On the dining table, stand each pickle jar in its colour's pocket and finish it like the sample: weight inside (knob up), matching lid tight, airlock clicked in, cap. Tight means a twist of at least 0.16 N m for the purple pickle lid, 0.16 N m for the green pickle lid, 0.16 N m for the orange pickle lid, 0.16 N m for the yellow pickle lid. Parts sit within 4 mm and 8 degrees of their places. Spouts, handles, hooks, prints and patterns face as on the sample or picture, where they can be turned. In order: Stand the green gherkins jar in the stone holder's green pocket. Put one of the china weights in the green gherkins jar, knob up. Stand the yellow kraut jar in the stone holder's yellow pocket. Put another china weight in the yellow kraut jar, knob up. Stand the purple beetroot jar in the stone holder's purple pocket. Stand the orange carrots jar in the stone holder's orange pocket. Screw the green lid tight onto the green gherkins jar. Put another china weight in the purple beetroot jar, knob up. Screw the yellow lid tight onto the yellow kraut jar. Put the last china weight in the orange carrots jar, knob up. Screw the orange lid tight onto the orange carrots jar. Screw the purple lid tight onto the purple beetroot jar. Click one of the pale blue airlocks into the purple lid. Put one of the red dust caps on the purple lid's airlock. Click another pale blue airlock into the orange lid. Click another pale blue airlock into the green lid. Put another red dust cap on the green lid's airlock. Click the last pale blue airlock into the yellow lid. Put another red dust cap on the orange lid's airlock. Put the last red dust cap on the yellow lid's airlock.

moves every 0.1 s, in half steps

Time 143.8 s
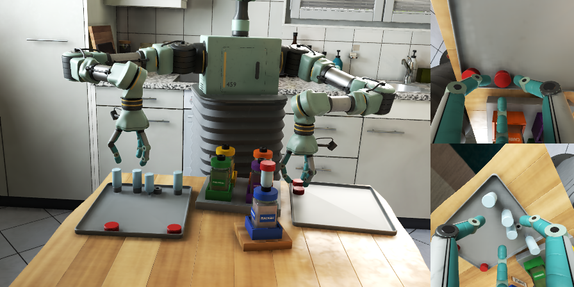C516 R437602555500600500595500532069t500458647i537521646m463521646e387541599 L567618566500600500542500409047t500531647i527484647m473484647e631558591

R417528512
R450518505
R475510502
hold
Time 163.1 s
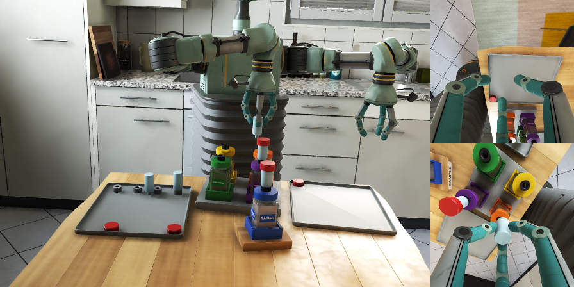C516 R533572565499600500509500600023t500481646i518510646m483510646e466526549 L621578566499600500542500409049t500533646i528484646m472484646e658529621

Ri495497498
Rt500503498i496497498m504497498
Ri495497498m505497498
Rt500505498i494497497m506497497
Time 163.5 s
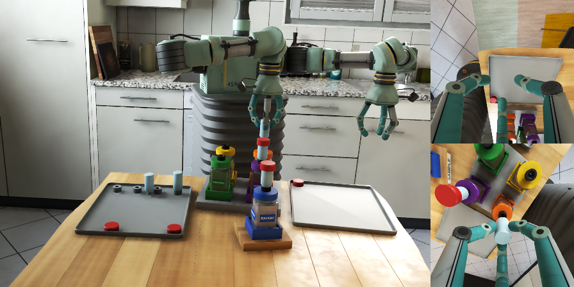C516 R537574565500600500509500600024t500480646i518510646m483510646e470528549 L622578566500600500542500409049t500533646i528484646m472484646e658529621

Rt500507497i491495496m509495496
Rt500509497i489494495m511494495
R501506496t500515493i481489489m519489489
R499514496t500522488i472485481m527484481
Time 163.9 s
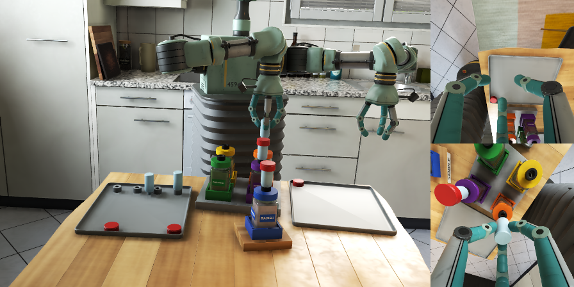C516 R537574565500600500509500600022t500482646i517510646m484509646e470528549 L622578566500600500542500409049t500533646i528484646m472484646e658529622

R499524496i473485482m526485482
R498536498t500520489i474486483m525485483
R498544498
R500548498i474485483
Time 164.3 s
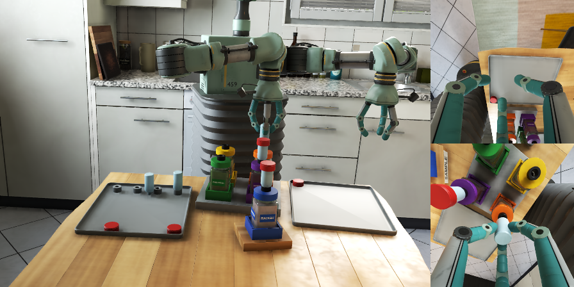C516 R537579565500600500509500600021t500482645i517510645m484509645e469530549 L622578566500600500542500409049t500533646i528484646m472484646e658529621

R501548496
R501546496
R501542496
R498542498t500521489m526485483
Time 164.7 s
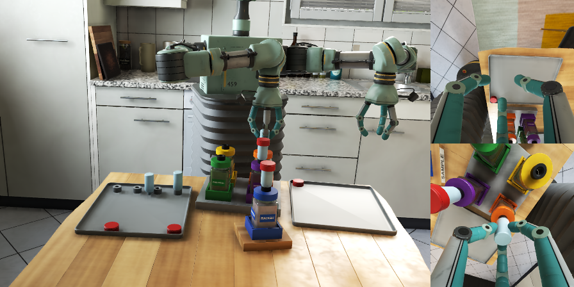C516 R537583565500600499509501600021t500482645i517510645m484509645e469534549 L622578566500600500542500409049t500533646i528484646m472484646e658529621

R498544498t500522488i472484481m527484481
R498544498t500524487i470483480m529483479
R498538498t500525485i469482478m530483477
R498532498t500527484i467481476m532482475
R498520498t500528483i466481474m533481474
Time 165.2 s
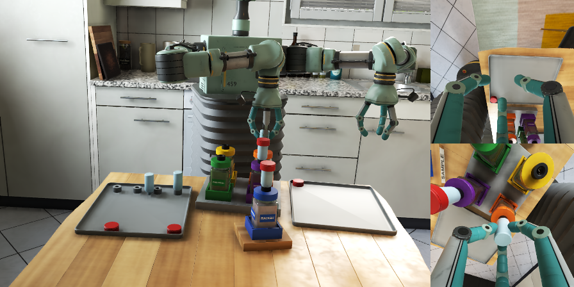C516 R537583565501600499509501600020t500482644i517509644m485509644e469534549 L622578566500600500542500409049t500533646i528484646m472484646e658529621

R498506498t500529482i464480472m534480472
R498496498t500530481m535480471
R500490498i464479471
R500488498
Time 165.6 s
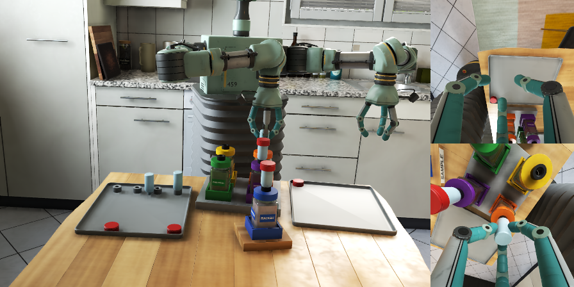C516 R537583565500600500509500600020t500483645i517510645m485509645e469534549 L622578566500600500542500409049t500533646i528484646m472484646e658529621

Rt500529482i464479471m535480471
Rt500528483i465480472m534480472
hold
Ri465480473m533480473
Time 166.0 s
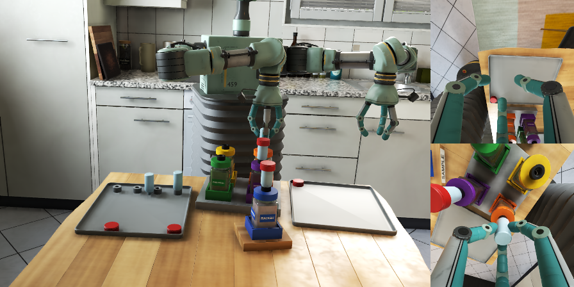C516 R537582565500600500509500600021t500482645i517510645m485509645e469533549 L622578566500600500542500409049t500533646i528484646m472484646e658529622

hold
Rt500527484i466481474m533481474
R499504496t500515493i481489489m518489489 L494506497500496500500t500498500i498501500m502501500
R498510498t500501500i499500500m501500500 L484514501500492500500t500493498i492504498m508504498
R498514498t500499500i501501500m499501500 L466528506500480500500t500497499i497502499m503502499
Rt500498500i502501500m498501500 L443546514500468500500t500501501i501499501m498499501
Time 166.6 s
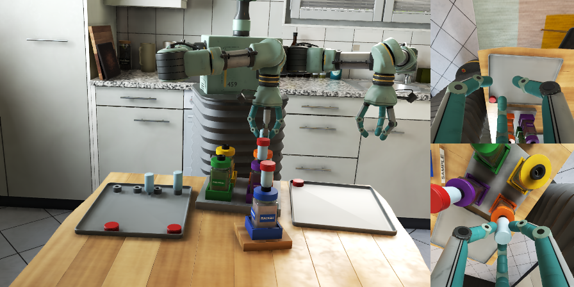C516 R537582565500600500509500600025t500480646i519511646m483510646e469533549 L621579566500600500545500410039t500528645i523487645m477487645e658529621

Rt500497499i502501499m498501499 L419562520500454500500t500503501
Rt500494500i505503500m494503500 L402576525500444500500
R501498496t500492501i506504501m493504501 L393582530500438500500t500501500
R501484496i504503501 L389586533500436500500
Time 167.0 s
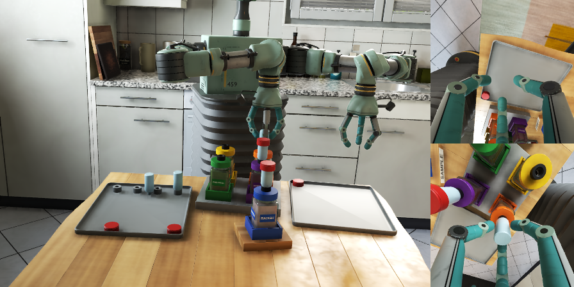C516 R537583565500600500509500600035t500474646i523513645m478512645e469534549 L608589570500600499565499424046t500531646i527485647m473484647e656536617

R499456496e504470501 L387588533500434500500
R492422497 L386588535500434502500
R467414492500506500500 L384588534502434502500
R427430487500512500500 L384588534502434502500
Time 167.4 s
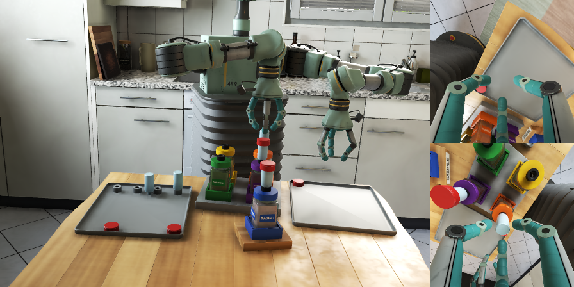C516 R536574565500600500509500600041t500471646i525514646m475514646e469528549 L592601575500600499586499449047t500531646i527484647m473484647e651547609

R390468481500520500500 L387586533502436502500
R368510477500524500500 L391584532500438500500
R360540475500524500500 L406572526500446500500
R360560475502524500500 L427556520500458500500
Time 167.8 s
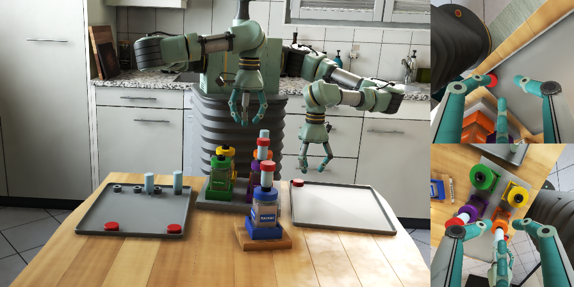C516 R520571562500600499520501598041t500471646i525514646m475514646e452527551 L576613580500600500598500479047t500531646i527484647m473484647e641561602

R360568477502524500500 L451538512500470500500
R362572478502524500500
R362572478500524500500 L487512502
R362574478500524502500
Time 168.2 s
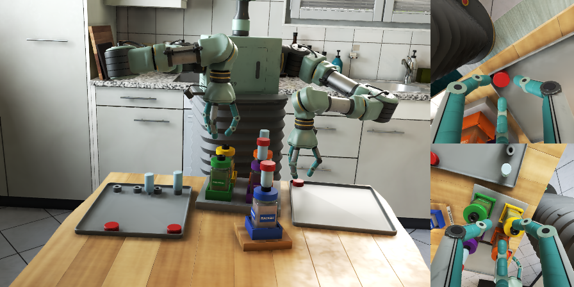C516 R499581559500600500531500595041t500471646i525514646m475514646e430534557 L570617582500600500600500491047t500531646i527484647m473484647e637566599

R362572478500524502500
R362572478500524502500
R362572478500524500500
R362572478500526500500
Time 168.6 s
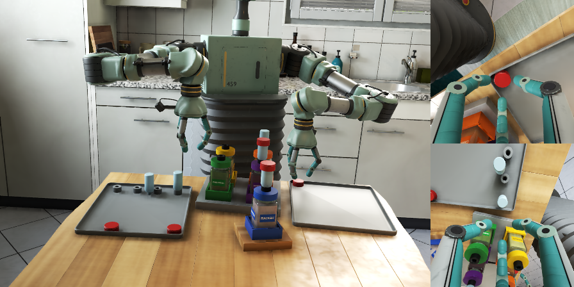C516 R479591556500600500543500590041t500471646i525514646m475514646e412540569 L570618582500600500600500492047t500531646i527484647m473484647e637566599

R364572478500524500500
R370572477500524502500
R386564480500520502500
R411552484500516502500
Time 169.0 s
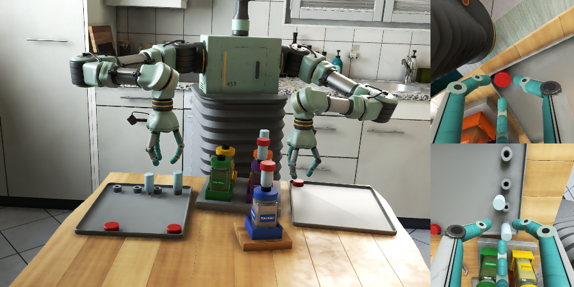C516 R459602553500600500554500584041t500471646i525514646m475514646e398543583 L569618582500600500600500491047t500531646i527484647m473484647e637566599

R441536490
R467522492
hold
hold
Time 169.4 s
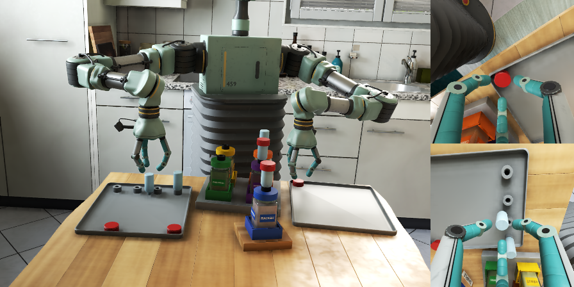C516 R452606552500600500557500582041t500471646i525514646m475514646e395544588 L569618582500600500600500491047t500531646i527484647m473484647e637566599

hold
hold
R502510498
R504520499
R504538499
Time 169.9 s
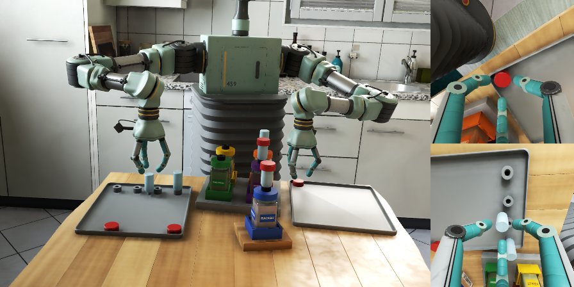C516 R451607552500600500557500582041t500471646i525514646m475514646e395544588 L569618582500600500600500491047t500531646i527484647m473484647e637566599

R504552499
R502552498
R502544498
R501530496
